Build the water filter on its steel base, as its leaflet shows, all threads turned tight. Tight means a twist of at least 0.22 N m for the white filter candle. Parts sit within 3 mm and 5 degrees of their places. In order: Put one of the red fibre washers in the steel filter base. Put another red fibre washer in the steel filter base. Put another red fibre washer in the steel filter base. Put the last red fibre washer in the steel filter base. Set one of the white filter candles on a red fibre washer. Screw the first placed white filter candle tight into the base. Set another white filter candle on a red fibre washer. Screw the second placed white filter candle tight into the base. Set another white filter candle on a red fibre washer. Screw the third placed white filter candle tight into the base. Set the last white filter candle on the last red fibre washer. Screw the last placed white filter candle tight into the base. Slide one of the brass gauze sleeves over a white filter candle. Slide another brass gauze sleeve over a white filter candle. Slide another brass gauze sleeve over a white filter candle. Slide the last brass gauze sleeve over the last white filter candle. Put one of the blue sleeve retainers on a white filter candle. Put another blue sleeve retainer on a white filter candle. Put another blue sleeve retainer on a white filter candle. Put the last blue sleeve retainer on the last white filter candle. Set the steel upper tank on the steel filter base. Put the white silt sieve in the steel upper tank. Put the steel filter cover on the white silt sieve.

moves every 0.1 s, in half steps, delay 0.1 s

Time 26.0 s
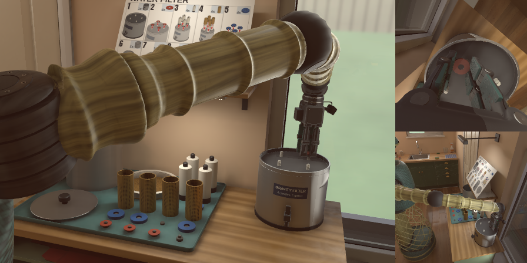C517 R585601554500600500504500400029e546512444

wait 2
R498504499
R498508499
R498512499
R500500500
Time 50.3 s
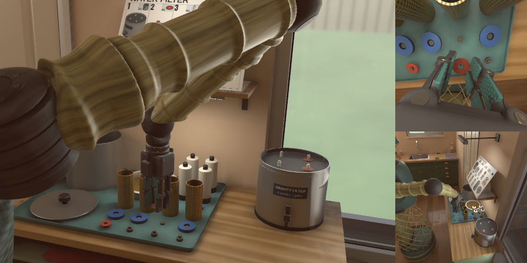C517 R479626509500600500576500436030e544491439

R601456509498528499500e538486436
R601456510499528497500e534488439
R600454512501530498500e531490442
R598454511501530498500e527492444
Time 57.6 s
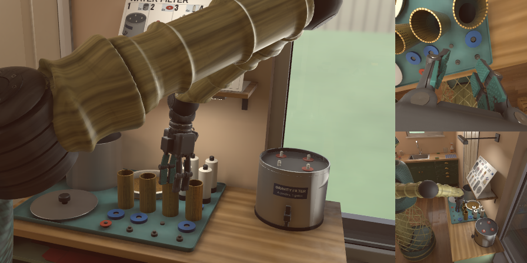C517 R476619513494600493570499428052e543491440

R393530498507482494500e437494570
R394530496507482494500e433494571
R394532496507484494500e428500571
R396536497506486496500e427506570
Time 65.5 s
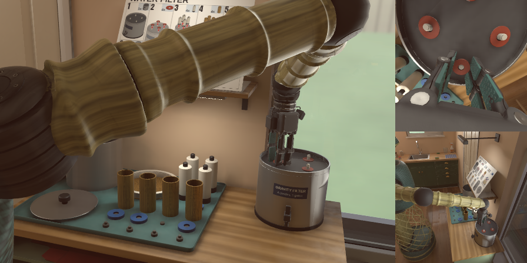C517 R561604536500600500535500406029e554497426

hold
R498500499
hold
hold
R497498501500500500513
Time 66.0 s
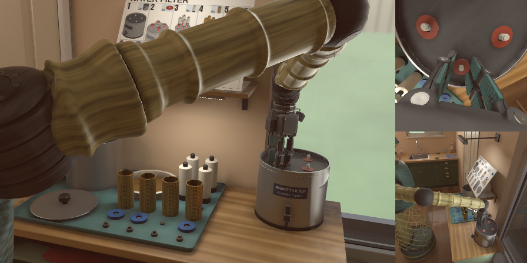C517 R561605536500600500535500406029e554497427

hold
hold
R500500500
R499498497
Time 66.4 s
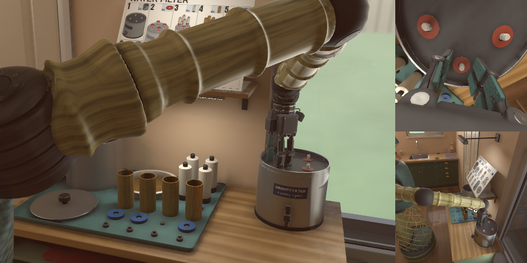C517 R561605536500600500535500406042e554497427

R493486492502500496500
R482474485504500491500
R462468463506504483500e499448464
R439472442506506476500e494430455
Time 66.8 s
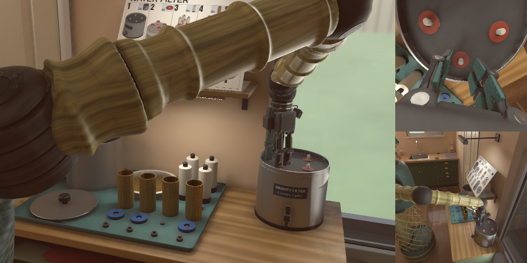C517 R557601532507600503534500406042e554491422

R423480432508508473500e480420467
R416490438509510471503e463418490
R405500462508512468500e443426529
R398506487506512468505e420436569
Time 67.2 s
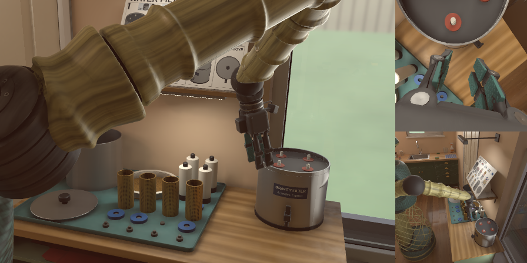C517 R539598520530595509527501404045e546473420

R398510513507510466500e402450600
R399512529507510466505e391468615
R402514541506508468500e383486623
R408516548506506468505e380502619
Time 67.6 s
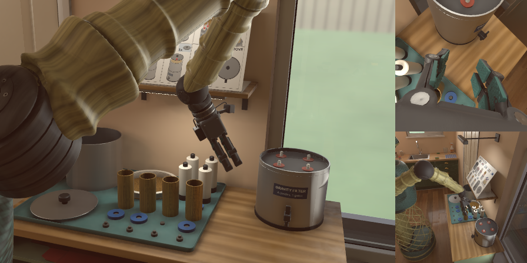C517 R515601526556582511519500402058e523466444

R409518555505504474500e389516605
R408520557504502482500e402526590
R412522559502500486500e409532580
R419524562501500487500e412538572
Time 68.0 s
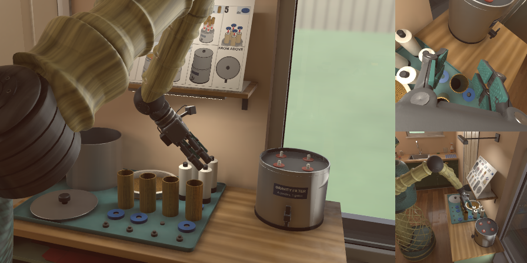C517 R496606539567573512518500402060e500471465

R421528568503500488500e417546568
R428530573502498490503e421552563
R439536571501498492500e428560557
R454540567501498492500e443564549
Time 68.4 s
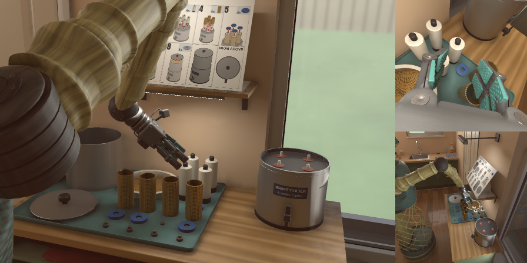C517 R481614555573568513518499402063e483482479

R480538548
R501530527503500499500
R509514509
hold
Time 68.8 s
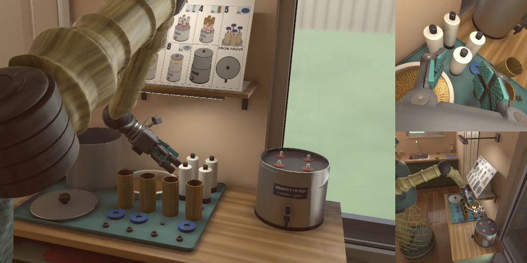C517 R480619560574567513518500402063e478491484

hold
hold
hold
R500500500
R500500500
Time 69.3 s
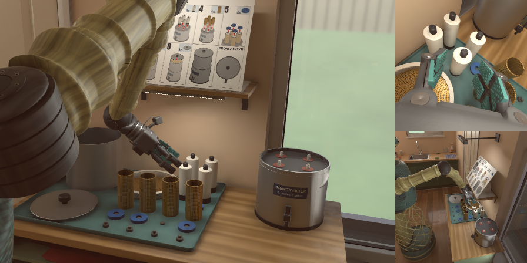C517 R480619560573567514518500402063e479490484

hold
hold
R513510501
R526522505
R538534508
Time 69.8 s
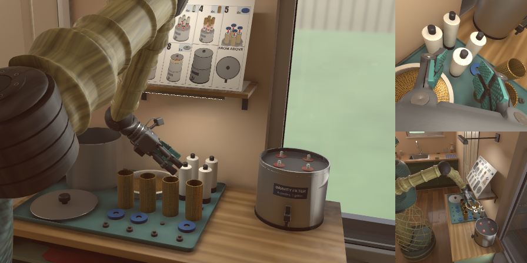C517 R483621561573567514518500402063e480492484

R544538509e523532504
R537534506e523530502
R529526504500500500490
R517512501
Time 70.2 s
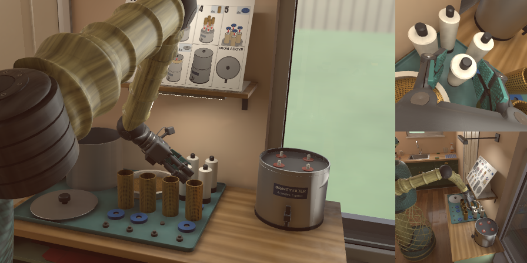C517 R491628562573567513518500402057e483499485

R504504500
R500500500
R498500499500500500477
hold
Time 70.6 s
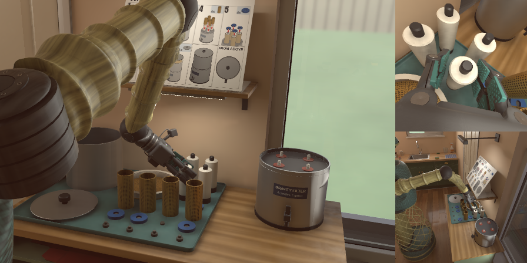C517 R492629562573567513518500402042e484499485

hold
hold
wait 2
R500484500
R501466498500498500500
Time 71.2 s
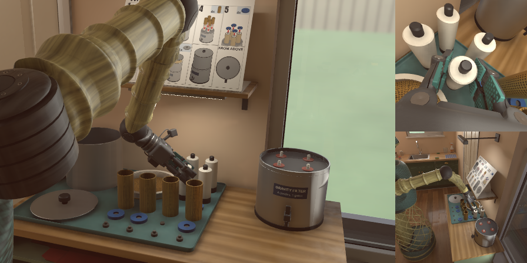C517 R492628562573567513518500402042e484498485

R499444493500490500500e512450479
R498432484500482500500e518432469
R501432474500472500500e523420460
R503438469500466500500e525420454
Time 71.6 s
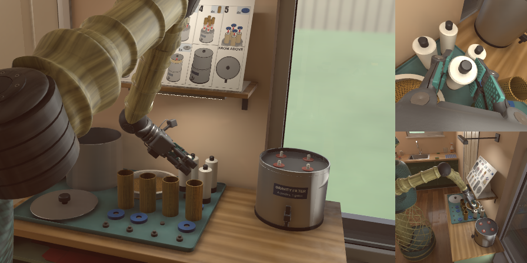C517 R492615559571566523531500405042e487484478

R502446466500464500500e527424451
R501450463500464500500e530430448
R499450462500464500500e534434445
R502450461500464500500e536438440
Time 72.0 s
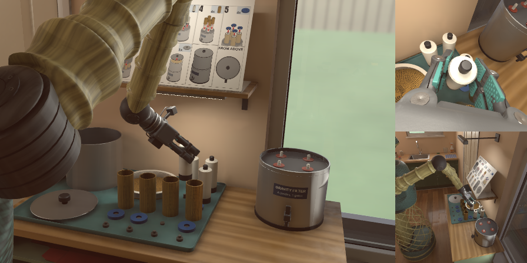C517 R492605552563566540554500416042e494468467

R505448456499464502500e541438433
R505444450497466501500e547438425
R512434440500476500500e544436417
R525430430500488500500e539436410
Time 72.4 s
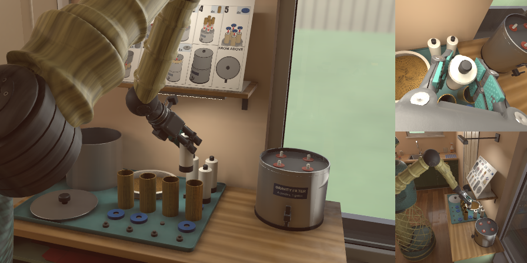C517 R493593542550567555574500432042e503454450

R540430426500494500500e539440404
R553436427500496500500e543448401
R568448432e547460401
R582458440e548472403
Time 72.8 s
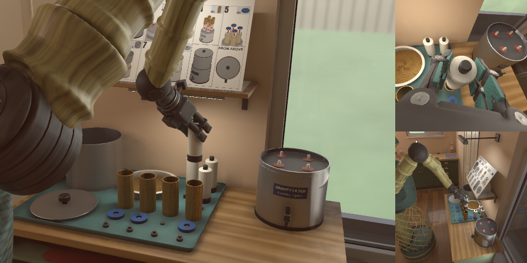C517 R503579525547567558577500437042e513443428

R592468456e546484413
R601472475e542492427
R606478499e534500449
R606484517498504499500e524506471
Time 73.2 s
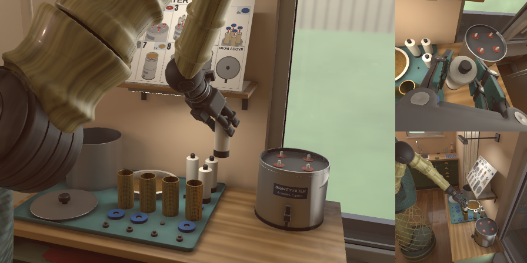C517 R527571518547567558577500436042e523441412

R605490530e515510491
R602492542501504498500
R597494548501506498500
R594496554501506498500
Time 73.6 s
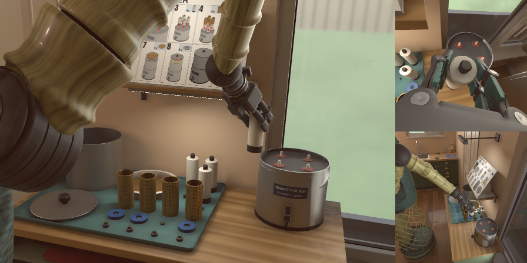C517 R547570525549567556575500434042e525443413

R593498557
R593500557500504500500e503528541
R590502554500504500500e504530546
R584504551503504499500e501532547
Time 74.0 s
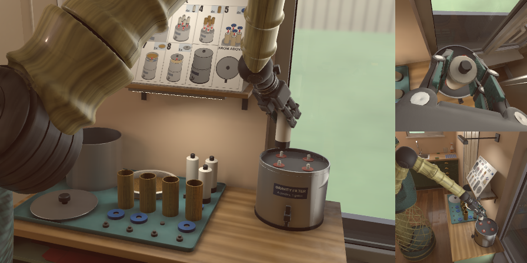C517 R571570538551568554573500432042e525449422

R561508541e503530537
R535510525e505524524
R513504510e506512511
R501500503e503504503
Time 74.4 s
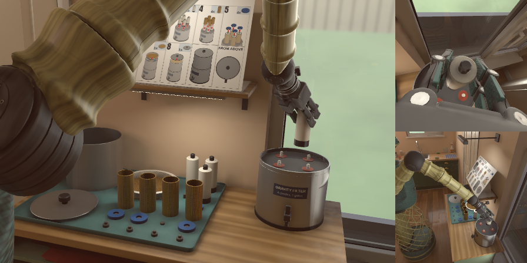C517 R580573545551567554572500431042e525453428

Re502502501
hold
hold
R498498499
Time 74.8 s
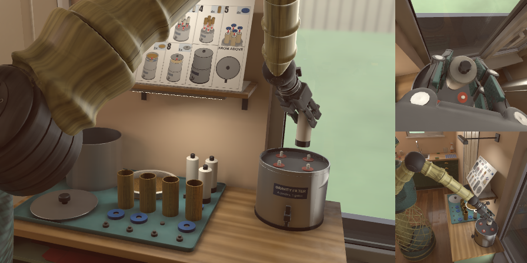C517 R580573545551567554572500431042e526454428

hold
R496496498
hold
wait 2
R507504508
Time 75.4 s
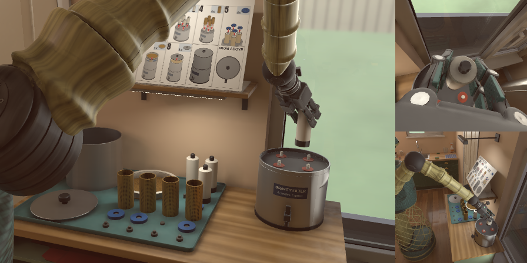C517 R580572545551567554572500431042e525454428

R517510516
R523516521
R526520520
R524522520
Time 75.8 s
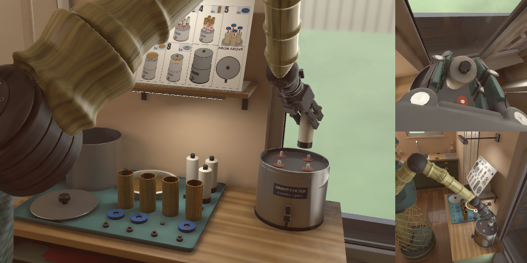C517 R584575548551567554572500431042e526458433

R519526515
R511530509502500501500
R505530504
R501524498e524524495
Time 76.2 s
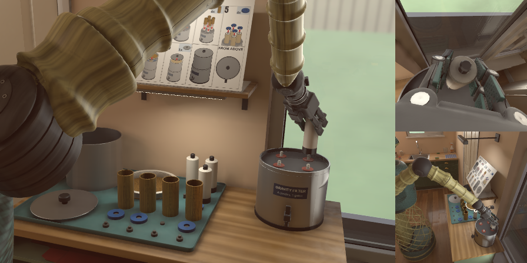C517 R588583552551567554572501431042e529464436

R499514497e515514496
R498504499e504506500
Re502502501
hold
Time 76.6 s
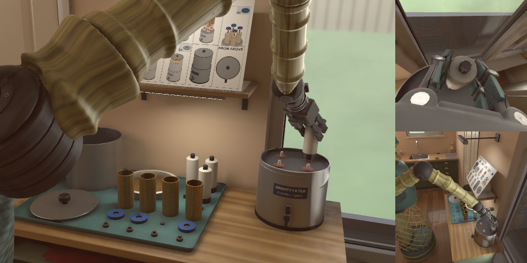C517 R588585552551566554572500431042e531466436

hold
hold
Re524512480
Re545524463
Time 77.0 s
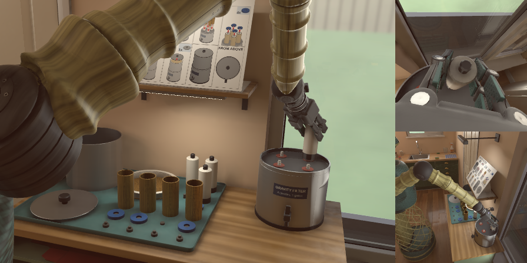C517 R588585552552566554572500431042e533467434

Re554532459
Re555536457
Re556542455
Re553546456
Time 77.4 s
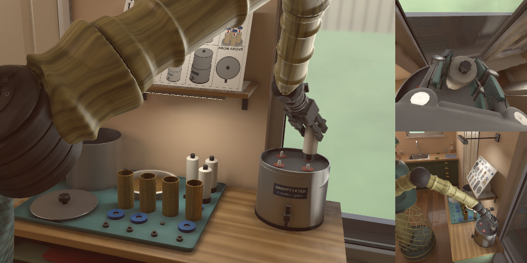C517 R588585552552566554572500431042e544475425

R499500497e549548459
Re549552461
Re546554462
Re542556464
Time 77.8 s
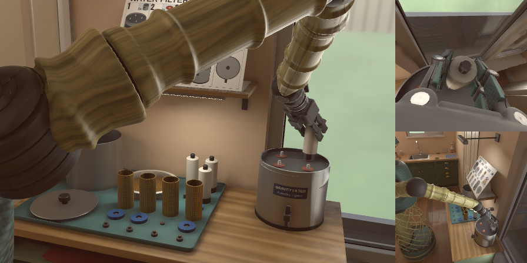C517 R588585552552566554572500431042e554485417

Re540558465
R500500496e536558468
Re533560471
Re529560474
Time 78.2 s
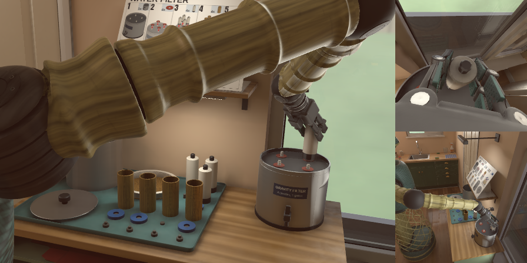C517 R588585552551566554572500431042e561497410

Re527560475
Re524558476
R501500494e521556479
R502500495500500500500e518556480
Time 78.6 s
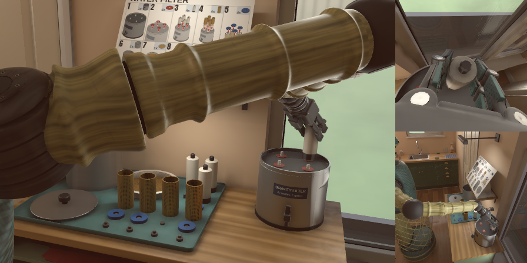C517 R588585552551566555573500431042e566509406

Re516558483
Re514554484
Re510544487
hold
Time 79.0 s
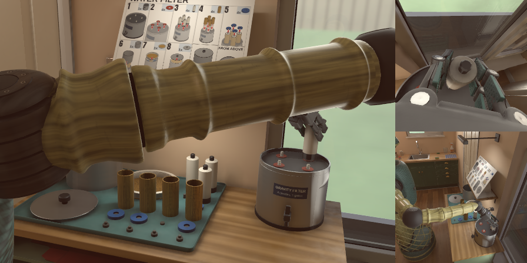C517 R588585552551566555573500431042e569520403

hold
hold
R498498499
hold
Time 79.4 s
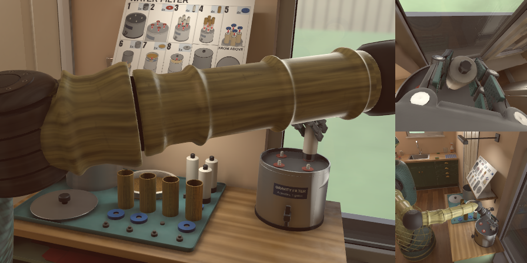C517 R588585552551566555573500431042e569521403

hold
hold
R498498499
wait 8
R498498499500500500511
hold
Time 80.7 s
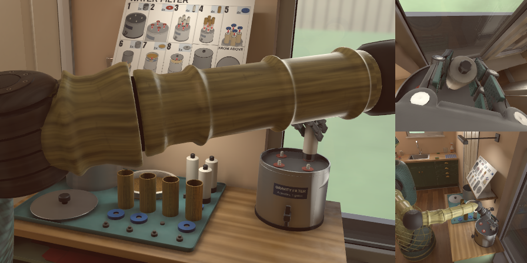C517 R588585552551566554573500431042e569521403

hold
hold
R498500499490500508500e499506508
R500500496473498525500e496516518
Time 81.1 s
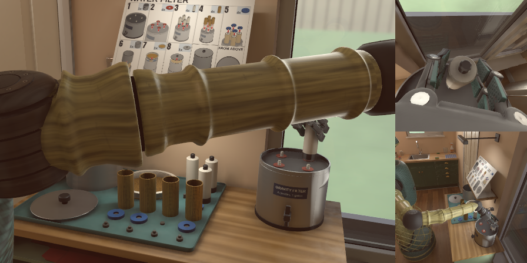C517 R588585552550569552573500431053e569521404

R501500494462496535500e490512531
R499498493452492542500
R495494496446488546500e467494584
R492490499445482543500
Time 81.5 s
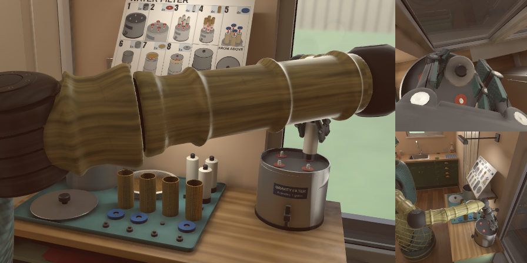C517 R588585551527591530575500434053e565522416

R492494499451468535500
R495494498462464527500
R497496497478478514500
R496496498492494503500
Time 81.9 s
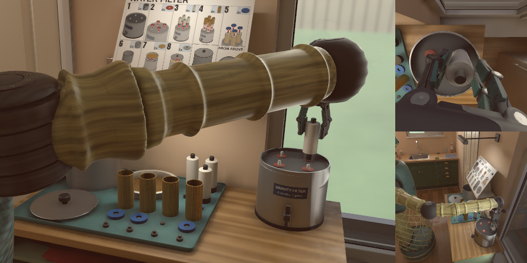C517 R587584550500600501588501453053e556522433

hold
hold
R498498505
R498496510500500500486
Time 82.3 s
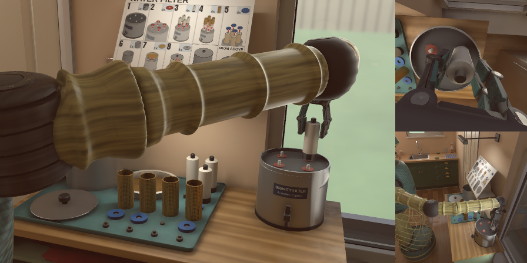C517 R587584551500600500588500453053e555522434

hold
R497496501
hold
hold
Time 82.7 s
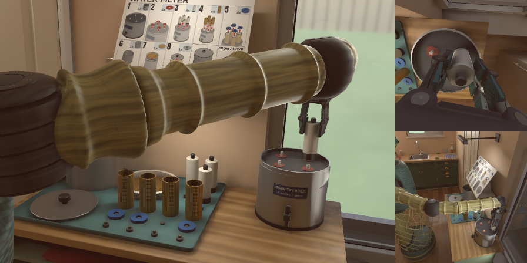C517 R587584551500600500588500453041e554522435

hold
R496498500500526500500e501506498
R496498500500556500500
R496498500500580500500
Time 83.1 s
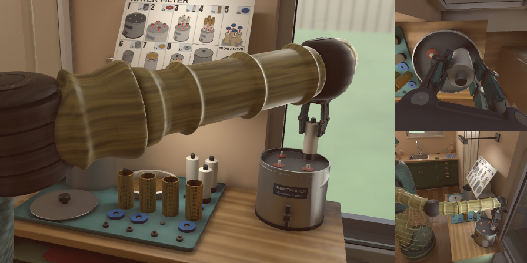C517 R587584552500600500577500436041e555522435

R496498500500596500500e500496500
R497498501500602500500
R497498501500602500500e499496497
R496498500498602499500
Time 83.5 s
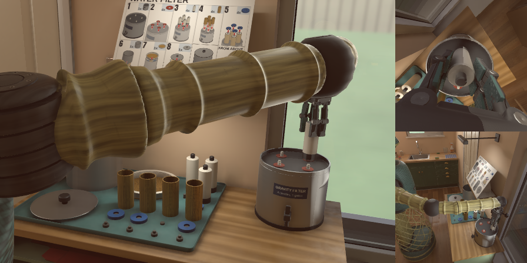C517 R587584552500600500502500400041e554521435

R497498501498602499500e497496501
R496498500500602500500
R496498498500602500500e500496496
R496498498500600500500
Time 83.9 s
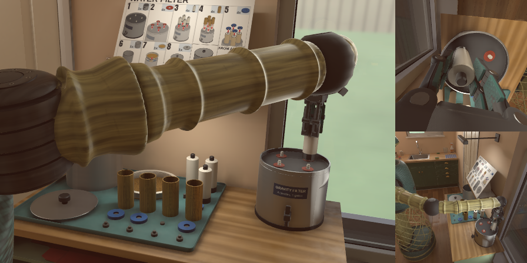C517 R587584552501600500431501427041e554520435

R496498500500600500500e495480506
R496498500500602500500e487452509
R495498502500602500500e477434516
R496498500498602499500
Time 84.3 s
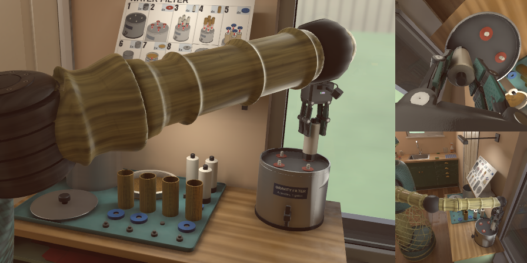C517 R587584552500600500401501486041e552511437

R496496500498602499497
R496496500500600500500
R496496500501600498500
R496496500500602500500
